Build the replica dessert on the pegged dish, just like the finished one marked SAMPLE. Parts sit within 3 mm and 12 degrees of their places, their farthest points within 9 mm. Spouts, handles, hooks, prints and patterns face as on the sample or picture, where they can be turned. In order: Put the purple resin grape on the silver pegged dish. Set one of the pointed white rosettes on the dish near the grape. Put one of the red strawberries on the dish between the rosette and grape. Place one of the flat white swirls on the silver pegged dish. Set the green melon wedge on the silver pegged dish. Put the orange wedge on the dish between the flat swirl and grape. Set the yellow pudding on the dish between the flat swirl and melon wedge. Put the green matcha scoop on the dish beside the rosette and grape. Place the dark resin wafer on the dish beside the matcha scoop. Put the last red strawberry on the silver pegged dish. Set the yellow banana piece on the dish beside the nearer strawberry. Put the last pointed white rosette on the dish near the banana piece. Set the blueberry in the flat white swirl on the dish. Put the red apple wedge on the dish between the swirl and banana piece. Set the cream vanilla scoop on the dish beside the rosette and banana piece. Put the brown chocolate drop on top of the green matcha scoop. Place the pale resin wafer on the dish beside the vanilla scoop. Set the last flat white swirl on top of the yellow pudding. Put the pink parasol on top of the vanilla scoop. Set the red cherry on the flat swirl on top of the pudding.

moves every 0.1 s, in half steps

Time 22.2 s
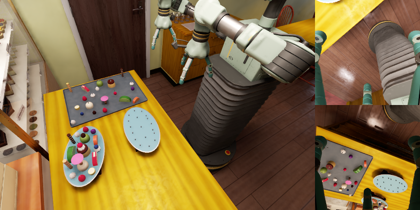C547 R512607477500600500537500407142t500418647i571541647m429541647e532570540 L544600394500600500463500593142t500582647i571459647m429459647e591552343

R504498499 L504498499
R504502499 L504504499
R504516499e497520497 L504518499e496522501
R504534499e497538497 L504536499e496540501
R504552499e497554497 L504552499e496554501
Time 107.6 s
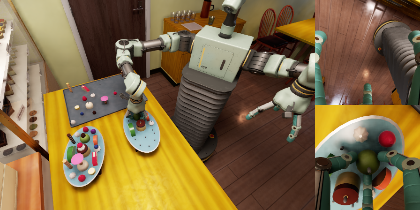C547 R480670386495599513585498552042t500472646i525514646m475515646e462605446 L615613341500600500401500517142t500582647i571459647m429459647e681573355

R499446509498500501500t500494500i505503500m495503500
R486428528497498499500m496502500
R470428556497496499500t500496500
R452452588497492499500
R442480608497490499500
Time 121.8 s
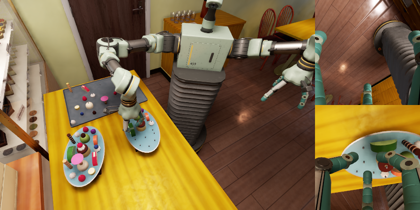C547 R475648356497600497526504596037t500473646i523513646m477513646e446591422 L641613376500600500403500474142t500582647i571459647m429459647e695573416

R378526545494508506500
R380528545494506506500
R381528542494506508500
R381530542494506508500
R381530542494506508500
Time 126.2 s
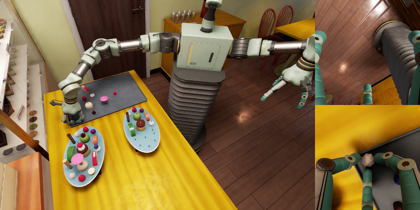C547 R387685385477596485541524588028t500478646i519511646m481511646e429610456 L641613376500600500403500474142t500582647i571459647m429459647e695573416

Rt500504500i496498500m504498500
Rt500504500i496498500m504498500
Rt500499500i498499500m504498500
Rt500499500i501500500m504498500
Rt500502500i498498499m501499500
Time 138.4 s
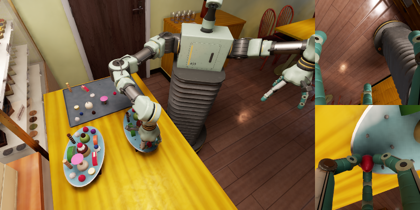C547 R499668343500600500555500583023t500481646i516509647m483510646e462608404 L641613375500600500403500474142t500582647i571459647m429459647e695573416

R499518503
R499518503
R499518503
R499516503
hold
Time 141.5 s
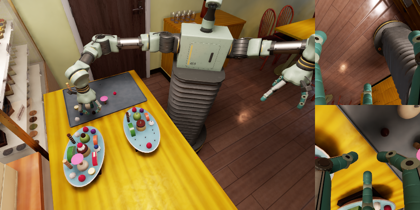C547 R415667393501600500565500576039t500473647i524514647m476514647e428606461 L640613376500600500403500474142t500582647i571459647m429459647e695573416

R394526567500504500500
R394528567500506500500
R396528567
R393530566501506502500
R401532563
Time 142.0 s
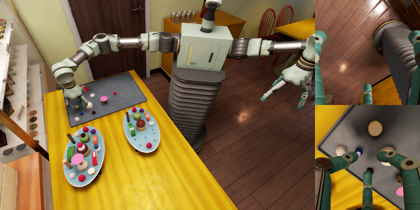C547 R391674407501600500568499573039t500473647i524514647m476514647e427608467 L640613376500600500403500474142t500582647i571459647m429459647e695573416

R420540550501504502500
R446542535
R474530517
R491512510
hold
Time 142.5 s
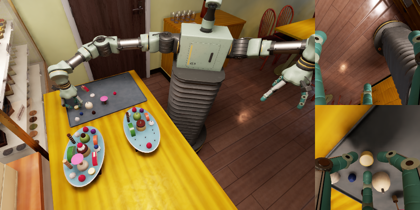C547 R381681413501600500569499572039t500473647i524514647m476514647e427610465 L640613375500600500403500474142t500582647i571459647m429459647e695573416

hold
R503496501
R503498501
R504504499498500501500
R505512496
R505514496
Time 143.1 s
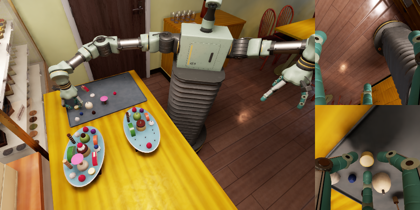C547 R382682412500600500569500572039t500473647i524514647m476514647e427610465 L640613376500600500403500474142t500582647i571459647m429459647e695573416

R504514499
R504508501
R503506501
hold
R503498501
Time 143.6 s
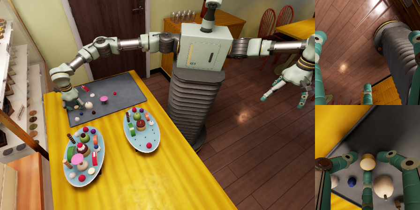C547 R382685412500600500569500572039t500473647i524514647m476514647e427611464 L640613376500600500403500474142t500582647i571459647m429459647e695573416

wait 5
R504496501
hold
hold
hold
Rt500505500i496498500m504497500
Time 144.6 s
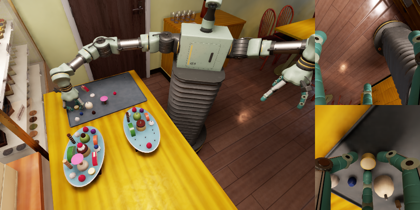C547 R382685412500600500569500572039t500473647i524514647m476514647e427611464 L640613376500600500403500474142t500582647i571459647m429459647e695573416

R503496503t500506500m505497500
Rt500506500i496498500m505497500
Rt500506500i496497500m505497500
Rt500506500i496497500m505497500
Rt500506500i495497500m505497500
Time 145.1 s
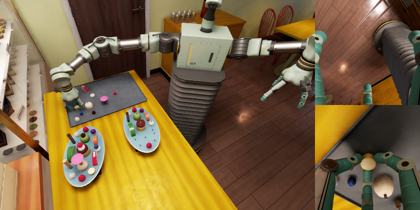C547 R382685412500600500569500572024t500481647i519511647m483510648e427611465 L640613376500600500403500474142t500582647i571459647m429459647e695573416

Rt500502499i498499499m503498499
Rt500505497i493496497m507496496
Rt500508496i490494495m511494494
R503496501t500508496
R503492501m509495495
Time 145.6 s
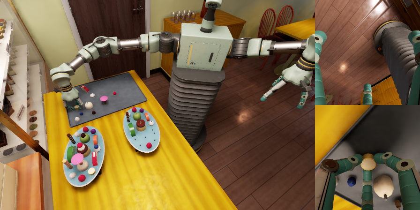C547 R382685412500600500569500572022t500482647i518510647m484509647e427611465 L640613376500600500403500474142t500582647i571459647m429459647e695573416

R504468501
R510444499
R533422487501494502500
R564416472501488502500
R593422456500482500500
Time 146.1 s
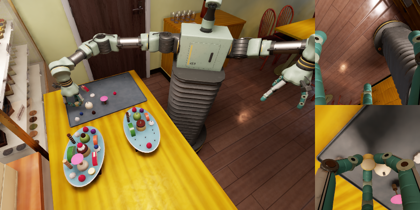C547 R389672409499600500566501575022t500482646i518510647m484509646e427608468 L640613376500600500403500474142t500582647i571459647m429459647e695573416

R607432449500480500500
R612440445500478500500
R614444445500476500500e503484478
R617448446499476498500e504482467 Le497496497
R619450445499476498500
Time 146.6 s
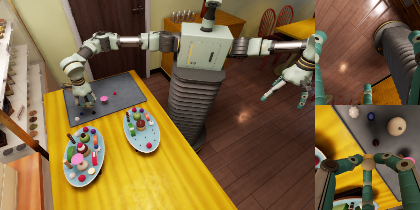C547 R414660396499600499552501585022t500482646i518510647m484509646e427605467 L640613375500600500403500474142t500582647i571459647m429459647e695572416

R621460445499476498500
R620466443500476500500
R622472442502476499500
R624476441502476499500
R624478441499476498500
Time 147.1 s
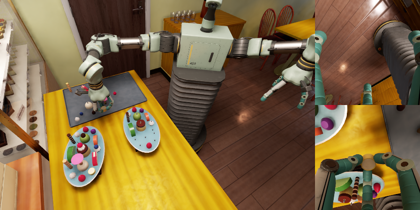C547 R440654383499600500535500594022t500482646i518510647m484509646e429602454 L640613376500600500403500474142t500582647i571459647m429459647e695573416

R624478441499474498500
R623478444499474498500e533482411
R623478444500476500500
R624484441500476500500
R624492441500476500500
